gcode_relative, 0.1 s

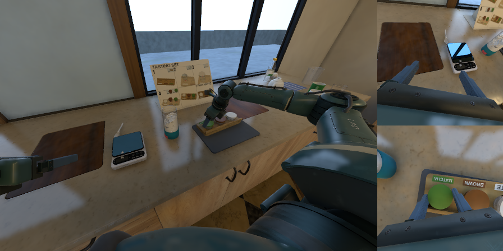R 515 -387 53, 32 10 -94, 34 -94 2, 57. L 483 187 153, 68 -35 -64, -45 -89 0, 100. Base. Camera 105 -42 446, 69 -38 -62, -48 -88 0

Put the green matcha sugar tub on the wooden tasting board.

T1 G91 G1 X0.0 Y0.0 Z0.0 A0.0 B0.0 C0.0 S72.0
